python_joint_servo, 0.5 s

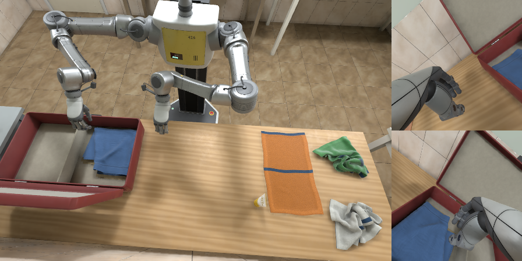R joints 29 94 -32 130 63 -57 52, 561 -415 271, 0 1 -100, 100 8 0, 25, tips 15 30 135, 25 72 136, 7 72 136, -11 72 132. L joints 91 32 -82 127 56 -99 119, 532 -55 272, 0 0 -100, -100 -8 0, 26, tips 15 -30 134, 25 -72 135, 6 -72 135, -11 -72 131. Torso joints 743. Base. Camera 959 160 1117, -45 -5 -89, -13 99 1
right.servo_j([0.504, 1.635, -0.565, 2.263, 1.093, -0.988, 0.904])
right.gripper.move(0.025)
right.move_thumb(0.015, 0.030, 0.135)
right.move_index(0.025, 0.072, 0.136)
right.move_middle(0.007, 0.072, 0.136)
right.move_ring(-0.011, 0.072, 0.132)
left.servo_j([1.580, 0.554, -1.430, 2.225, 0.978, -1.721, 2.069])
left.gripper.move(0.026)
left.move_thumb(0.015, -0.030, 0.134)
left.move_index(0.025, -0.072, 0.135)
left.move_middle(0.006, -0.072, 0.135)
left.move_ring(-0.011, -0.072, 0.131)
torso.move(0.743)
base.move(0.000, 0.000, 0.000)

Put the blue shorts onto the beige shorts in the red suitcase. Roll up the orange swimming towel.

right.servo_j([0.504, 1.635, -0.565, 2.262, 1.093, -0.988, 0.903])
left.servo_j([1.580, 0.553, -1.430, 2.224, 0.978, -1.721, 2.069])
left.move_index(0.025, -0.071, 0.135)
base.move(-0.006, 0.133, 0.016)
